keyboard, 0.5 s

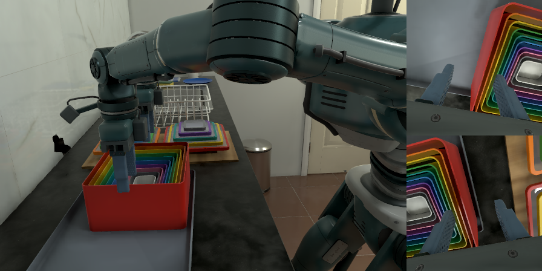R -152 280 830, 0 100 0, 0 0 100, 58. L -153 280 570, 0 100 0, 0 0 100, 57. Base. Camera 415, -1 33 94, 100 3 0

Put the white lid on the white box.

R> a67 r22 s21 q2 L> a61 r21 w26 q2
